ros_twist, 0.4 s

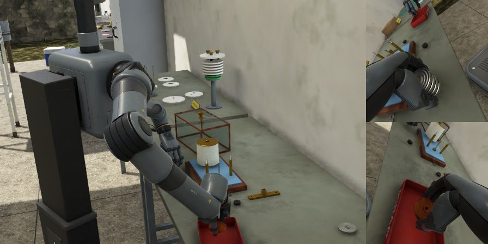R 209 -378 62, 2 1 -100, 84 55 2, 49, tips 16 12 124, 26 76 125, 6 77 125, -14 43 56. L 432 120 39, -1 -3 -100, 20 98 -3, 49, tips 17 -14 123, 26 -78 124, 6 -79 125, -15 -72 121. Base. Camera -629 -1216 837, 61 71 -34, 74 -67 -6

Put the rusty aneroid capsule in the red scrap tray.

right_twist: {linear: {x: 0.008, y: -0.021, z: -0.073}, angular: {x: 0.00, y: 0.00, z: 0.16}}
right_gripper: {position: 0.034}
right_thumb: {thumb_x: 0.000, thumb_y: 0.000, thumb_z: 0.000}
right_index: {index_x: 0.000, index_y: 0.000, index_z: 0.000}
right_middle: {middle_x: 0.000, middle_y: 0.000, middle_z: 0.000}
right_ring: {ring_x: 0.000, ring_y: 0.000, ring_z: 0.000}
left_twist: {linear: {x: 0.000, y: 0.000, z: 0.000}, angular: {x: 0.00, y: 0.00, z: 0.00}}
left_gripper: {position: 0.034}
left_thumb: {thumb_x: 0.000, thumb_y: 0.000, thumb_z: 0.000}
left_index: {index_x: 0.000, index_y: 0.000, index_z: 0.000}
left_middle: {middle_x: 0.000, middle_y: 0.000, middle_z: 0.000}
left_ring: {ring_x: 0.000, ring_y: 0.000, ring_z: 0.000}
cmd_vel: {linear: {x: 0.000, y: 0.000}, angular: {z: 0.000}}
